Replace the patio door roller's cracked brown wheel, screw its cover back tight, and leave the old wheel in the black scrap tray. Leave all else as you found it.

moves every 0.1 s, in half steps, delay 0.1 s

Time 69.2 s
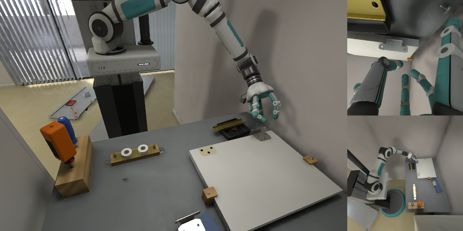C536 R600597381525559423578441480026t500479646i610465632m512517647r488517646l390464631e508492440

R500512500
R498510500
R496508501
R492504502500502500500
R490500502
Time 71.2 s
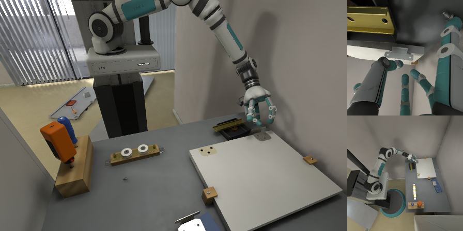C536 R596601380520561423579443476025t500479646i610465632m512517647r488517646l390464631e508494440

R494498499502502500500
R490498502502502502500
R488498502502502502500
R488498502504504501500
R490498502504504501500
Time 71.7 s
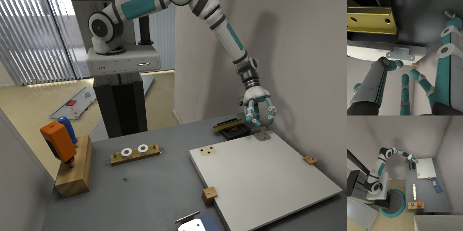C536 R595601380519562424579444474026t500479646i610465632m512517647r488517646l390464631e508493439

R490498502502504502500
R488498502503504504500
R489498504503504504500
R489498504502504502500
R490500502502502502500
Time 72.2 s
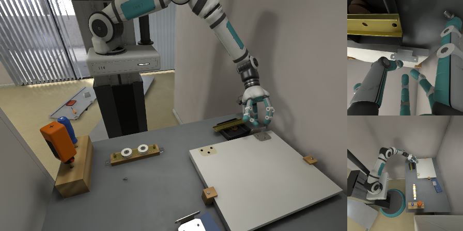C536 R592602380514565426579447469026t500479646i610465632m512517647r488517646l390464631e508493439

hold
R496498501
hold
hold
hold
R494498503502504500500
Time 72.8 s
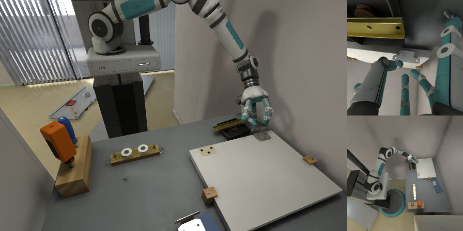C536 R591602381513566426579448468026t500479646i610465632m512517647r488517646l390464631e508492439

R493498503502506500500
R491498504502506502500
R491498504502506502500
R491498504502506502500
R489500504504506501500
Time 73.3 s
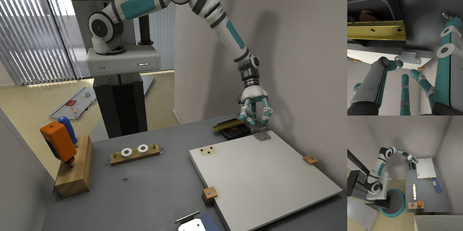C536 R590602381509568427578449463026t500479646i610465632m512517647r488517646l390464631e508493439

R491500504504506499500
R490498502502506500500
R490498502502506502500
R491498504502506502500
R491498504502506502500
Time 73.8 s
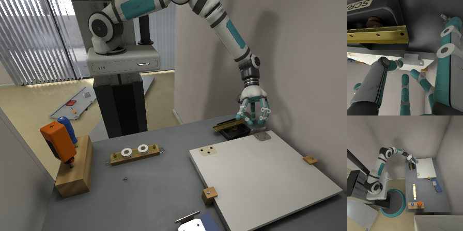C536 R588603382505570429576451457026t500479646i610465632m512517647r488517646l390464631e508493439

R493498503
R496496501502502500500
R502492500500502500500
R504486499
R500482502t500501500i503499497m499498500r501499500l498499498
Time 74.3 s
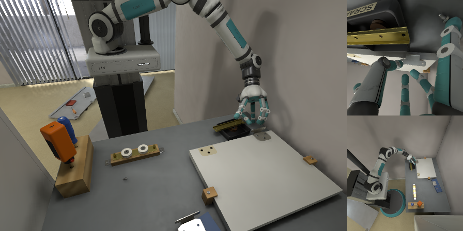C536 R587602382502571429575452454026t500479646i610465632m512517647r488517646l390464631e508493439

R499476506505494505500t500502500m499499500
R498476511511486512500t500504498i502499498m498497498r502497498
R499484515514478520500t500501500i503499497m499499500r500499500
R500494518519472525500m500499500
R500500520524466528500t500504498i501499499m497496498r502496498l499500499
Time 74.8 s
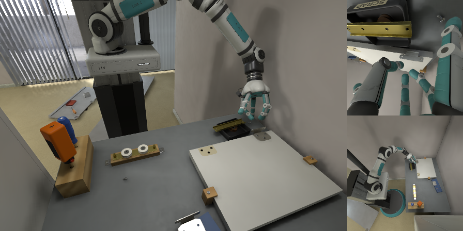C536 R588598384502575434583462459020t500482645i610464632m511515646r489515646l389464631e506489439

R498500523526460528500t500511494i498500502m494492495r506492495l502501502
R499502525525458526500t500501501i502499498m500500501r501499501l498499498
R501504524525456526500t500500501i502500498m500499500r501500500l498499498
R502504522525454524500t500503498i499500501m497496498r502497498l501500500
R502504522525452522500t500498501i502499498m501501501r499501501l498499498
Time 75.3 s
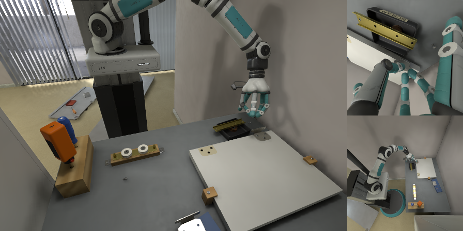C536 R589600391501589454599492488013t500486645i611464631m509512645r491512645l389464631e504487436

R502506522524452520500m502503502r498503502l497499497
R504508522522450518500t500495504r498504503l496499496
R504510520522448516500i501500499l497499497
R504510520521448514500l497499497
R508510519520448510500l497499498
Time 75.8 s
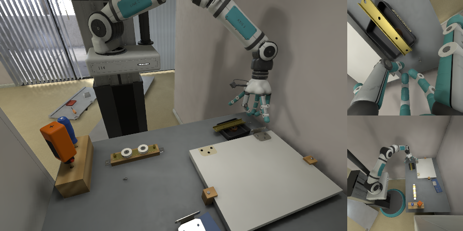C536 R590602397501597475594508534017t500483647i612463630m510513646r490514646l390464632e505489433

R508510519520448508500l497499497
R507512517520448506500i502499498
R507510517517452505500
R505510513515460503500
R504506511510468500500i501500499
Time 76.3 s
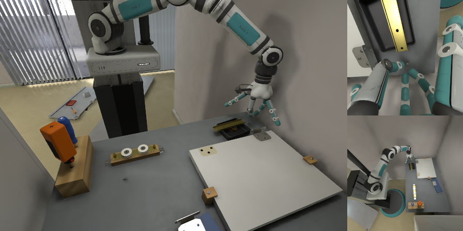C536 R593606402500600494567505574017t500483647i612463630m510513646r490514647l387463629e506494430

R502504508506478501500
R501500506504486499500
hold
hold
R498498500500500500500
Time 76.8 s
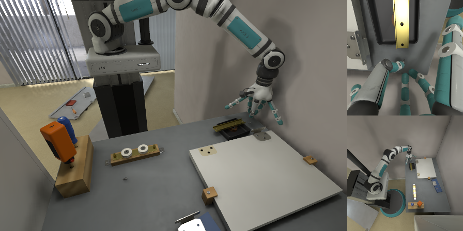C536 R594608404500600500552500586017t500483647i611464631m510513646r490514647l387463629e507497429

hold
R496498503
hold
hold
hold
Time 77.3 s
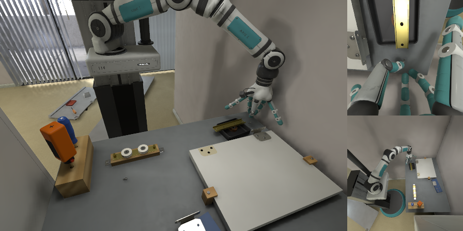C536 R594608404500600500552500586017t500483647i611464631m510513646r490514647l387463629e507497429

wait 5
R500504500
R502512498
R503522495500502500500
R506524497
R504524499500502500500
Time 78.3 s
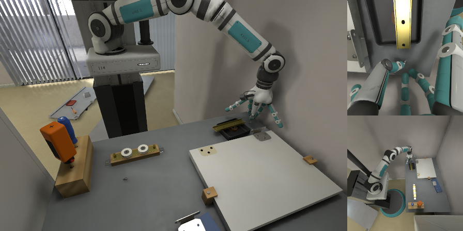C536 R595611403500600500552500585017t500483647i611464631m510513646r490514647l387463629e508500429

R500518500
R496516501
R498516500
R498514500
R498512500
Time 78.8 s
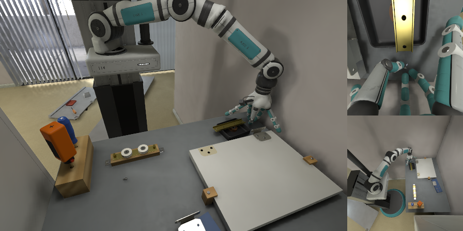C536 R596617403500600500553500585017t500483647i611464631m510513646r490514647l387463629e509505428

R496506503
R496500503
hold
Rt500502500m499499500r501499500
Rt500505500m497497500r503496500
Rt500506500
Rt500506500m497496500r503496500
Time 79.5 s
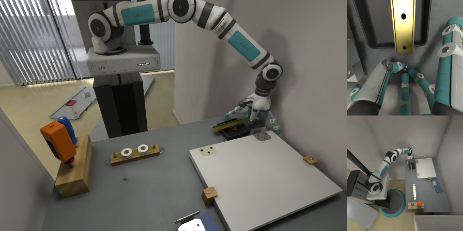C536 R596619403500600500553500585015t500485647i611464631m509513646r491513647l387463629e510506428

Rt500506500m497496500r503495500
Rt500506500m497496500r503495500
Rt500501499m499499499r504495500
Rt500503499m499498499r504495501
Rt500506496i500500499m497495497r503497497l503501503
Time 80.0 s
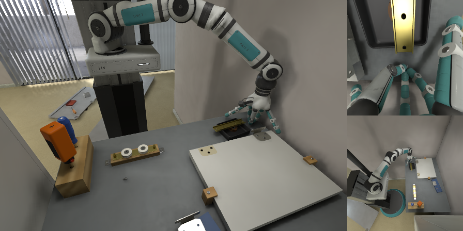C536 R596618403500600500553500585004t500492648i611464631m507509648r494508648l387463629e510506428

Rt500508496i497501503m496494497r502497496l506502505
Ri495502504r502497495l506502505
Rt500505497i495502504l506502505
Ri496501503r502498498l506502505
Ri494502504m496495497l506502505
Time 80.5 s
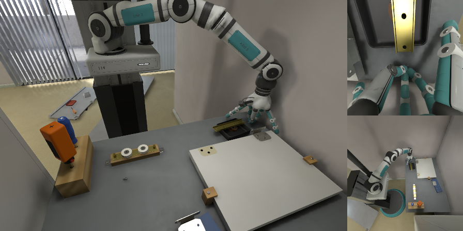C536 R596618403500600500553500585000t500495646i606466636m506508647r495505646l393465634e510506428

Ri494502504r503499499l506502504
Rt500501500i495502504r503498498l506502504
R496500501i495502503
R496496501t500503498i497501502m498497497l505502503
R496494501i499500500m498497498
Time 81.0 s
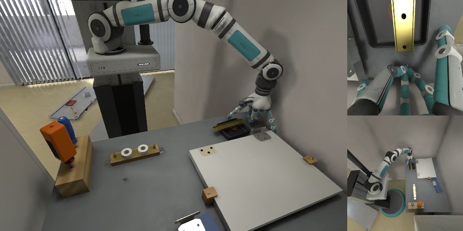C536 R596618403500600500553500585000t500495645i599468641m505507646r496505646l401468640e510506428

R496492501t500504498i499500500
R496490501l503501501
R496490501i497501501
Ri497501501
hold
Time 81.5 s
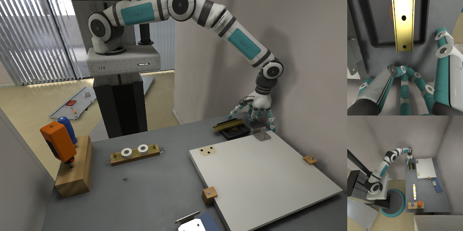C536 R596617403500600500553500585000t500495646i595469642m506506646r494507646l407470643e509505428

R498496502
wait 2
Rt500502499i503499499m497499499r503498499l497499499
R496494501i505498498l495498497
R496486501i506498497l494498497
R494470501500502500500i504498497m497498498l495498497
R492456502500504500500i503499498l496499498
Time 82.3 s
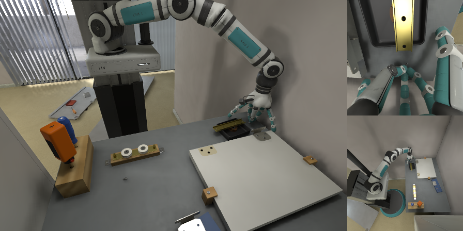C536 R596615403500600500553500585000t500495646i598468641m507507647r494507647l403469641e509504428

R479450496500512500500
R461454489500524500500i502500499
R448460484500530500500
R444468483500532500500
R454476485500528500500l500500499
